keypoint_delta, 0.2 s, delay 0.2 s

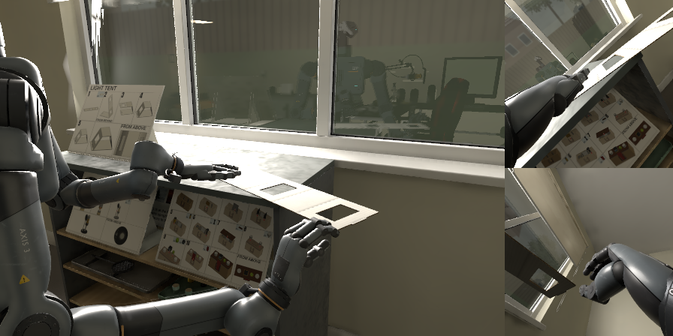R 134 341 671, 85 -8 53, -7 -100 -5, 20, tips 17 28 123, 25 64 124, 6 65 124, -14 65 121. L -115 353 951, 29 92 26, -69 39 -61, 27, tips 58 -103 74, 33 -140 101, 6 -152 102, -22 -145 97. Base. Camera 1192, -1 28 96, 100 2 0

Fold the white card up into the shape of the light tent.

R504501503500505501499496500t500500500i500500500m500500500r500500500 L501505500t500500500i500498497m500500500r500500500 B500500500
